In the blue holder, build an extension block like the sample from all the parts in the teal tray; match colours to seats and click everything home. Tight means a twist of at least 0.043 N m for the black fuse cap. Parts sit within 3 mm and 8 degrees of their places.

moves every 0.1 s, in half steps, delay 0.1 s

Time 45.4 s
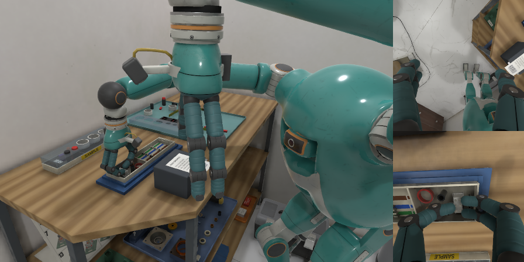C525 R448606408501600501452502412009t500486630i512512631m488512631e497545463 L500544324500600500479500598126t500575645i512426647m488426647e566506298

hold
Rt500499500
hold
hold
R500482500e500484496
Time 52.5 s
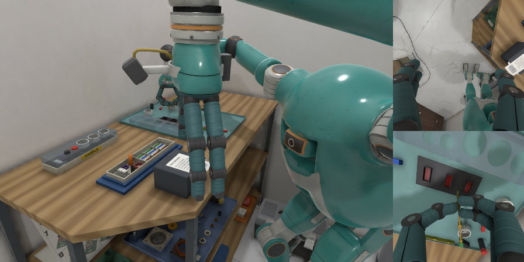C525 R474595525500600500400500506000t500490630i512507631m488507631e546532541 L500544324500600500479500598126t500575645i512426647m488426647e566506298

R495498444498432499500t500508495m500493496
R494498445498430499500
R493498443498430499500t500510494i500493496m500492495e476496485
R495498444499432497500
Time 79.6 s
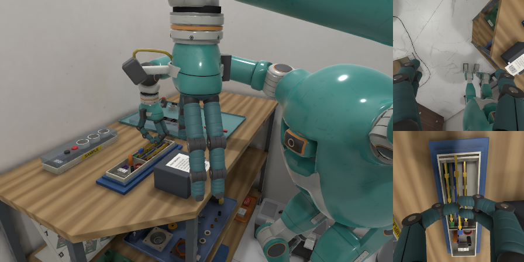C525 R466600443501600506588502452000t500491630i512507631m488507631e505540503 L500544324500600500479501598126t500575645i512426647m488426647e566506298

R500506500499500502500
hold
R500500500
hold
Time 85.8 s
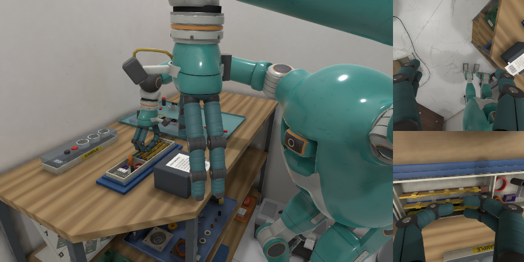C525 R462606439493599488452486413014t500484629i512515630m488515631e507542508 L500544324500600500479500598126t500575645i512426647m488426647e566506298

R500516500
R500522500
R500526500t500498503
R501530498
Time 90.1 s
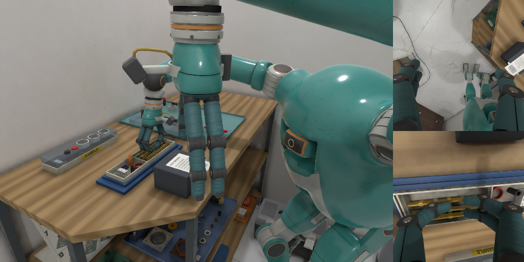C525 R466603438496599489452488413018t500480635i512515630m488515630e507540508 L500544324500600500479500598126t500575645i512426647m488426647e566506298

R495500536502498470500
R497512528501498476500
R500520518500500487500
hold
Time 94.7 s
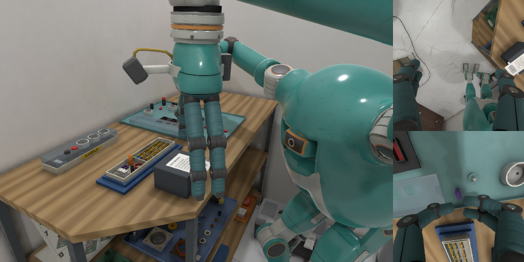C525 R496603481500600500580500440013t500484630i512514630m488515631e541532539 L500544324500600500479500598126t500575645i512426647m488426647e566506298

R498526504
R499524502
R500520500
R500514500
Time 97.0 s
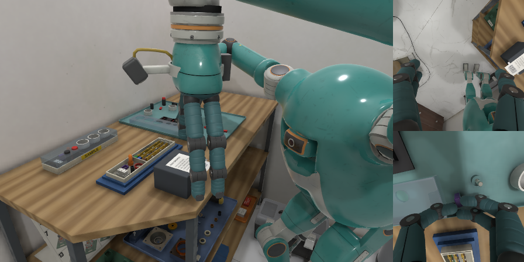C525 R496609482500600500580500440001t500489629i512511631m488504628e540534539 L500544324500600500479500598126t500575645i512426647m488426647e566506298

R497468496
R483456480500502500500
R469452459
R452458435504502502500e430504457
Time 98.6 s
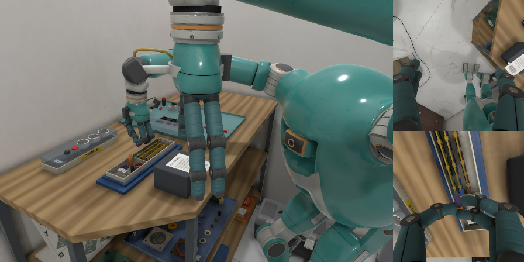C525 R453592424492599515572516433000t500490629i512511631m488503628e498539476 L500544324500600499479501598126t500575645i512426647m488426647e566506298

R464532452t500505498i500492496
R478534473
R491532491
R498522499
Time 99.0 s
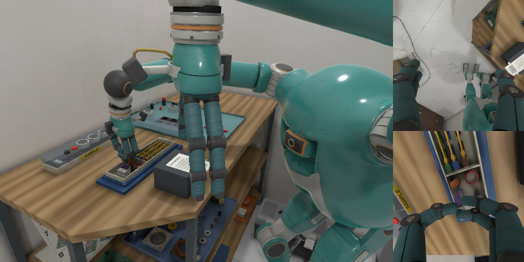C525 R447598415491598516571518432000t500490630i512511631m488503628e497542465 L500544324500600500479500598126t500575645i512426647m488426647e566506298

hold
R500500500
hold
hold
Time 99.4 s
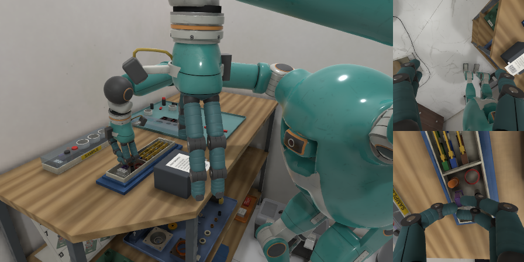C525 R447601415491598516571518432000t500490630i512511631m488503628e497544465 L500544324500600500479500598126t500575645i512426647m488426647e566506298

hold
R498504499502502496500
R496508500504504493500
R496510498
R498506499503500499500
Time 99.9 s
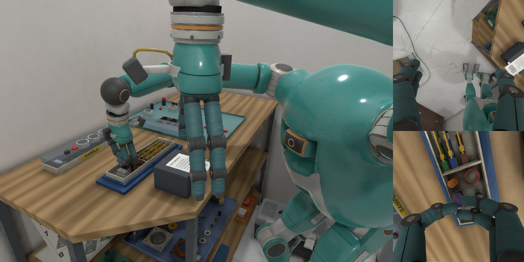C525 R446602415494598518570517431000t500490630i512511631m488503628e497544463 L500544324500600500479500598126t500575645i512426647m488426647e566506298

R501504498
R502504496
R502506496
R500504496498500499500
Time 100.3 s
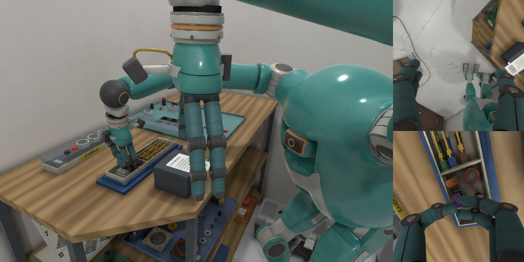C525 R446603415494598519571517431000t500490630i512511631m488503628e497545462 L500544324500600500479500598126t500575645i512426647m488426647e566506298

R499504502489500495500
R497504505483500489500
R495502509480502487500
R496500507479500489500
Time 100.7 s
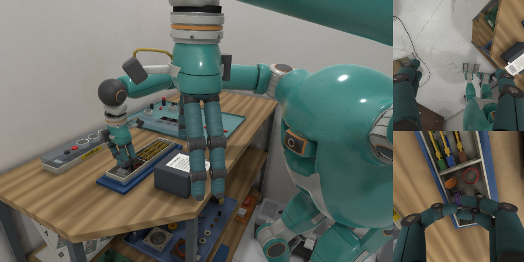C525 R446604415499599510571508430000t500490630i512511631m488503628e497546464 L500544324500600500479500598126t500575645i512426647m488426647e566506298

R497500505486500493500
hold
hold
R500504500
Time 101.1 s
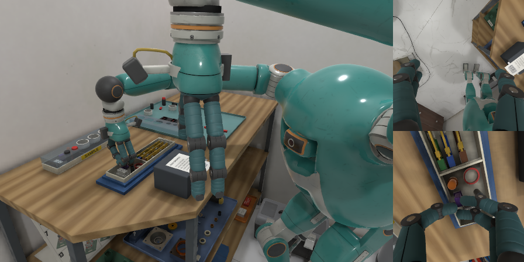C525 R446604415504600502571499430000t500490630i512510631m488503628e496548467 L500544324500600500479500598126t500575645i512426647m488426647e566506298

R500508500i500493497m500499500
Rt500501499i500498499
Rt500499500i500501500m500501500
Rt500497500i500502500m500503500
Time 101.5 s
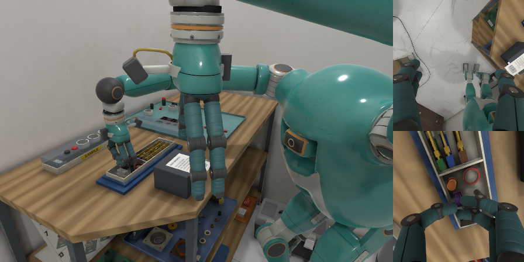C525 R446605415504600502571499430000t500490630i512511632m488503628e496548467 L500544324500600500479500598126t500575645i512426647m488426647e566506298

Rt500496500i500504500m500505500
Rt500495500i500505500m500505500
Rm500508502
Ri500501500m500507502
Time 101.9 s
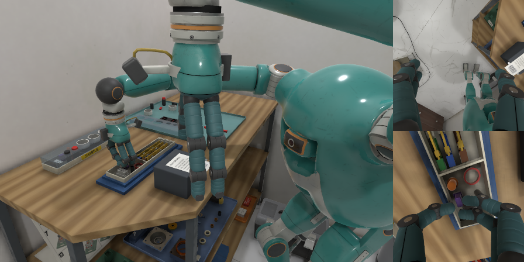C525 R446605416503600502571499430008t500485630i512514631m488507628e496548467 L500544324500600500479500598126t500575645i512426647m488426647e566506298

hold
Ri500499499m500503501
hold
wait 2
R500480500t500501500m500501500
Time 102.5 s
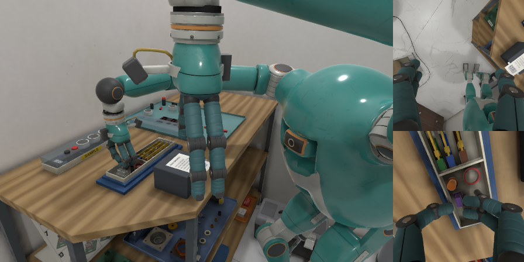C525 R446605415504600502571499430013t500484630i512514631m488514630e496548467 L500544324500600500479500598126t500575645i512426647m488426647e566506298

R500460504t500500499i500501500e500474500
R505456530500502500500m500501500e503470533
R512466560500506500500e503474564
R514480586500512500500e511486593
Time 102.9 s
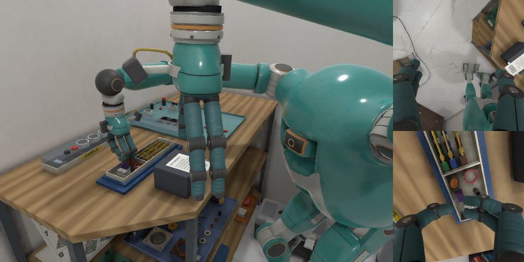C525 R446598418503600502571499429013t500484629i512515631m488514630e497544470 L500544323500600500479500598126t500575645i512426647m488426647e566506298

R518492601500518500500e515496602
R520500607500526500500e523496604
R520500607500532500500e530492599
R520500607500536500500
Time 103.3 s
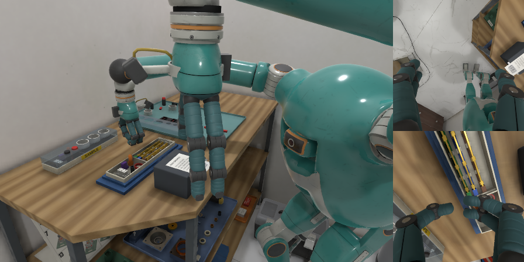C525 R450596438503600501561499421014t500484629i512515631m488515630e500542491 L500544324500600500479500598126t500575645i512426647m488426647e566505298

R519502608500536500500
R519500608500536500500
R520500607500536500500
R520500607500534500500
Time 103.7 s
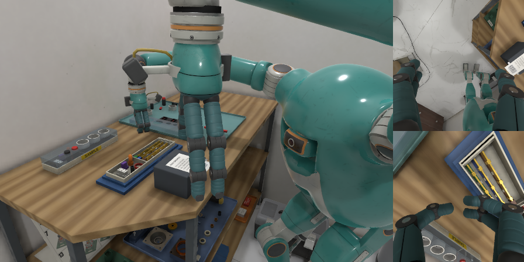C525 R454596462502600500537499407014t500484629i512515631m488515630e509541511 L500544324500600500479500598126t500575645i512426647m488426647e566506298

R520500607500534500500e553486563
R520502607500536500500e554484557
R520500607500536500500e553484550
R520500607500536500500
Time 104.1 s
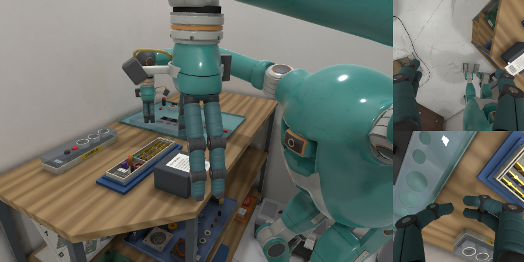C525 R458596485502600499512499401014t500484629i512515631m488515630e520538525 L500544324500600500479500598126t500575645i512426647m488426647e566506298

R520500607502536501500
R519502608502534501500
R519502608502534501500
R519500608500536500500
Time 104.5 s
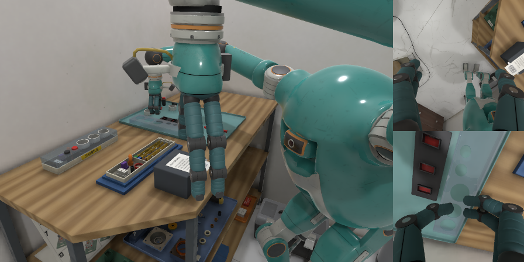C525 R463597508501600499485499401014t500484629i512515631m488515630e532536534 L500544324500600500479500598126t500575645i512426647m488426647e566506298

R520500607500536500500
R520502607502536501500
R520502607502536501500
R520500607502536501500
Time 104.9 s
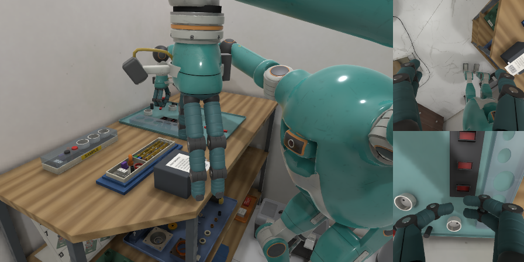C525 R467597531501600499459499409014t500484629i512515631m488515630e540535539 L500544324500600500479500598126t500575645i512426647m488426647e566506298

R520500607502534501500
R520502607503532499500
R520502607503530499500
R518502601502526501500
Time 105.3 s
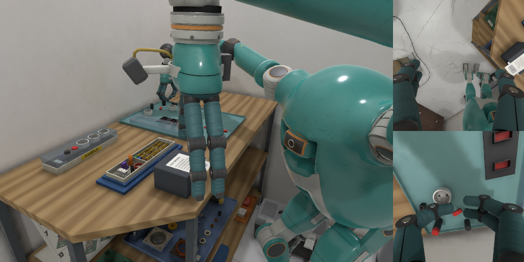C525 R472597557500600499435500424014t500484629i512515631m488515630e544535541 L500544324500600500479500598126t500575645i512426647m488426647e566506298

R518504592502518501500
R514512577500510500500
R512520560
R506528532503502499500
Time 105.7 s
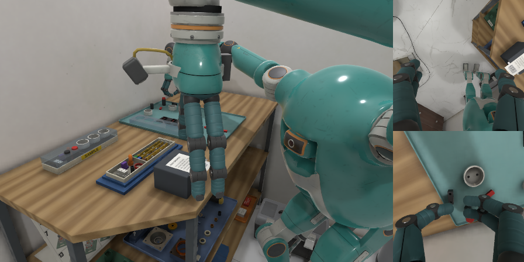C525 R475598574500600499426499432014t500484629i512515631m488515630e541537540 L500544324500600500479500598126t500575645i512426647m488426647e566506298

R503530513
R501520503
R500506500
hold
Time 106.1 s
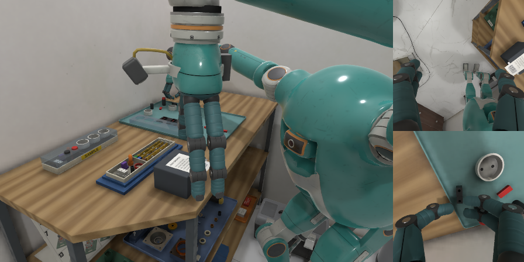C525 R476604579500600500426500433014t500484629i512515631m488515630e539540539 L500544324500600500479500598126t500575645i512426647m488426647e566506298

hold
R503510495
R505520491
R504526493
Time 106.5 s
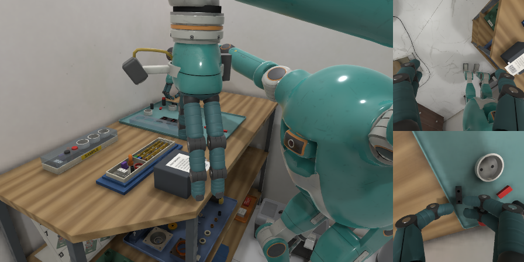C525 R476604578500600500426500433014t500484629i512515631m488515630e539540540 L500544324500600500479500598126t500575645i512426647m488426647e566506298

R501526498e499498497
R500520500
R498512499499500502500
R500508500
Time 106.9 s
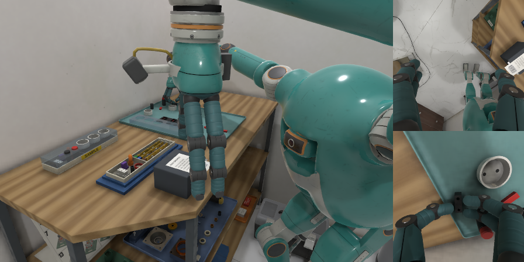C525 R476609577500600500426500433014t500484629i512515631m488515630e539539540 L500544324500600500479500598126t500575645i512426647m488426647e566506298

hold
hold
Rt500504500i500496500m500496500
Rt500505500i500495500m500495500
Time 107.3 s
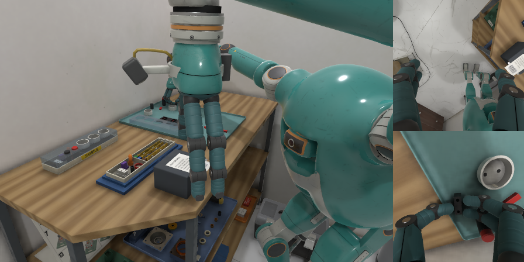C525 R476610577499600500426500433014t500484629i512515631m488515630e540540540 L500544324500600500479500598126t500575645i512426647m488426647e566506298

Ri500495500
Rt500504501i500495500m500495500
Rt500500499i500499499m500499499
Rt500502498i500498498m500498498
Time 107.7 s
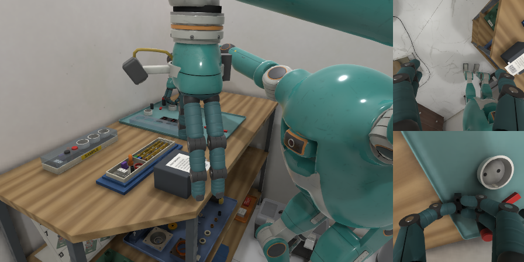C525 R476610577499600500426500433006t500487630i512511631m488511631e540540540 L500544324500600500479500598126t500575645i512426647m488426647e566506298

Rt500504497i500497498m500496498
hold
hold
R500484500t500505498i500496499
R499466497t500506497m500495498
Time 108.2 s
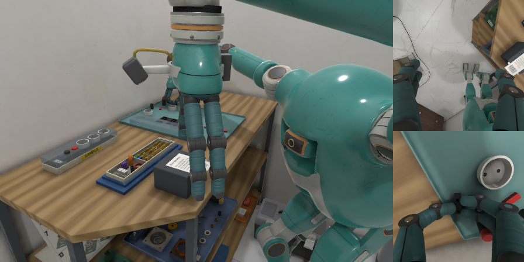C525 R476610577499600500426500433006t500487629i512511630m488511631e540540540 L500544324500600500479500598126t500575645i512426647m488426647e566506298

R497444492
R496436478t500507496i500495497m500494497
R489450443
R482476408498498499500
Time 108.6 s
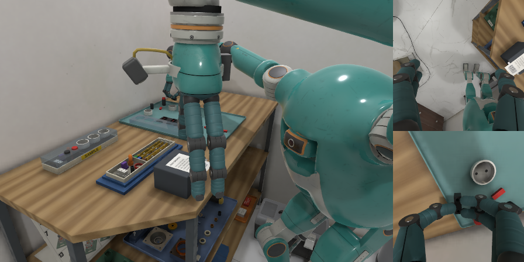C525 R476600575499600500426500433006t500487630i512511631m488511631e542536540 L500544324500600500479500598126t500575645i512426647m488426647e566506298

R479490392498496499500t500508495i500493497m500493496
R480496391500494500500
R480498391500494500500t500509494i500493496m500492496
R480498389498494499500
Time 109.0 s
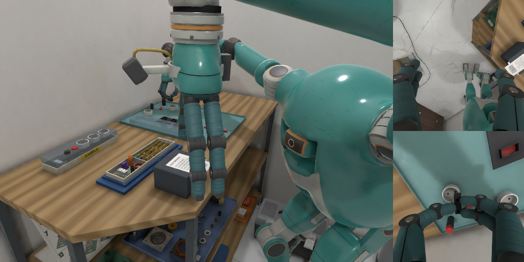C525 R471596551500600501428500431006t500487630i512510631m488510631e545533541 L500544324500600500479500598126t500575645i512426647m488426647e566506298

R480498389498492499500t500510493i500492495m500491495
R480498391497492501500
R478498390497494501500
R480496391500494500500
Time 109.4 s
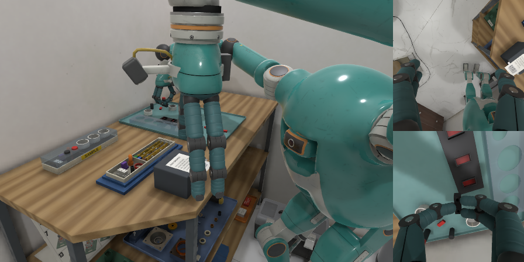C525 R467596527500600500432500427006t500487630i512510631m488510631e539535539 L500544324500600500479500598126t500575645i512426647m488426647e566506298

R480498391500492500500e456504475
R480498391498492499500
R480496389498494499500
R481498392498494499500
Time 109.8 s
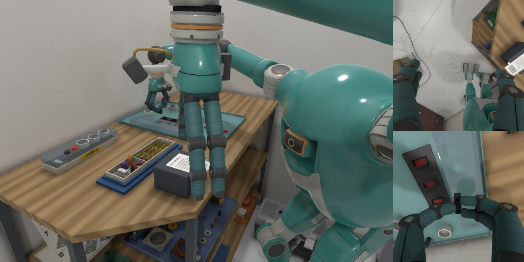C525 R463595503500600500436500423006t500487630i512510631m488510631e529536532 L500544324500600500479500598126t500575645i512426647m488426647e566506298

R480496391499492502500
R480498391499492502500e445504449
R480498389498494499500
R480496391498494499500
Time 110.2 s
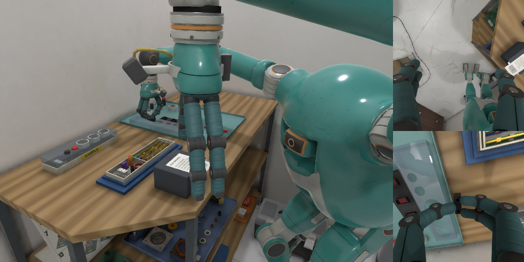C525 R458594480500600500440500420006t500487630i512510631m488510631e517538522 L500544324500600499479501598126t500575645i512426647m488426647e566506298

R480498391500494500500
R481500392500492500500
R481498392499492502500
R480496391499494502500
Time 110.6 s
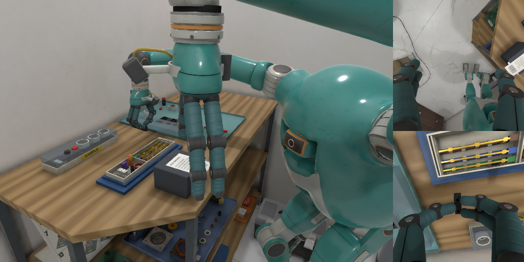C525 R455594459500600500443500418006t500487630i512510631m488510631e508540510 L500544324500600499479501598126t500575645i512426647m488426647e566506298

R480496391500494500500e461498408
R480498391500492500500
R480500391499492502500
R481502392499494502500
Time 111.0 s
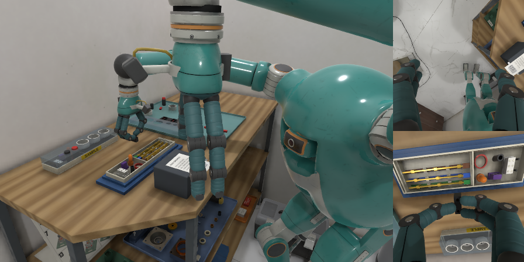C525 R450593435500600500448500415006t500487630i512510631m488510631e500540490 L500544324500600499479501598126t500575645i512426647m488426647e566506298

R483506397499496502500
R483514406500496500500
R486522423
R489528438
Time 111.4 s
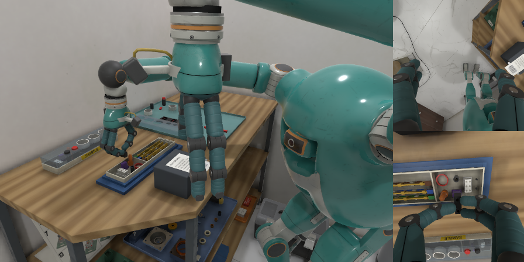C525 R446595413500600500451500413006t500487630i512510631m488510631e497543467 L500544324500600499479501598126t500575645i512426647m488426647e566506298

R492532462
R497532485
R499520497
hold
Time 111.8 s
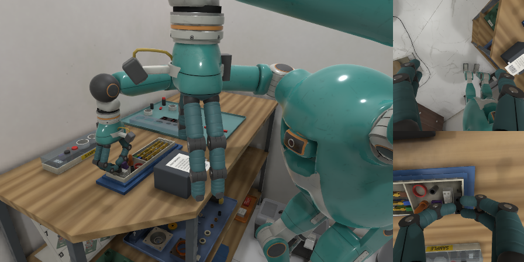C525 R445601404500600500451500413006t500487630i512510631m488510631e497547456 L500544324500600500479500598126t500575645i512426647m488426647e566506298

R500500500
Rt500511493i500492496
hold
R503504499
R505508498
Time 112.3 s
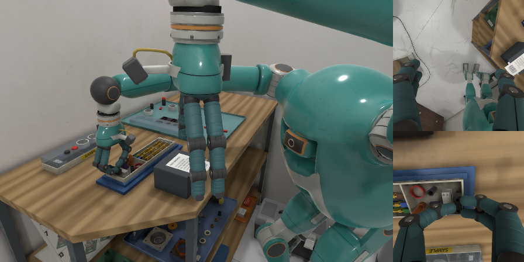C525 R444602404500600499451499413006t500488630i512511631m488510631e497547456 L500544324500600500479500598126t500575645i512426647m488426647e566506298

R504508497e501496503
R500508500
R500506500
R500506500
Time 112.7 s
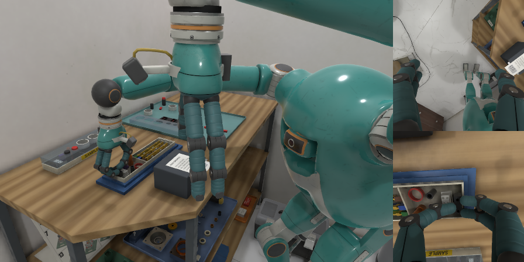C525 R445604403500600500451500413006t500488630i512511631m488510631e497547457 L500544324500600500479500598126t500575645i512426647m488426647e566506298

R500506500
R500506500
R500504500
hold
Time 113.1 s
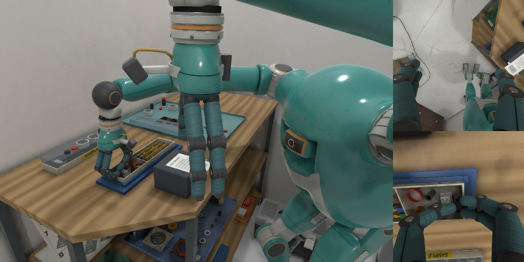C525 R445605403500600499451500413006t500488630i512511631m488510631e497548457 L500544324500600500479500598126t500575645i512426647m488426647e566506298

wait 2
R500502500
R500504500t500508494i500494497m500493496
R500504500t500503498i500498499m500498499
Rt500499500i500501500m500501500
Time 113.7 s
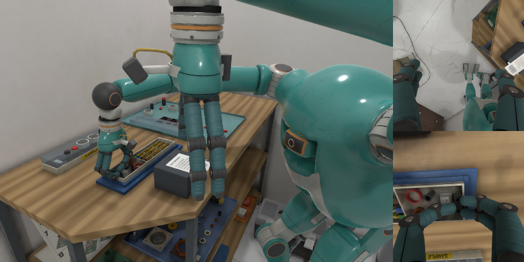C525 R445605403500600499451500413006t500487630i512511631m488510631e497548457 L500544324500600500479500598126t500575645i512426647m488426647e566506298

Rt500498500i500502500m500502500
Rt500496500i500504500m500504500
Ri500504500m500504500
Rt500497500
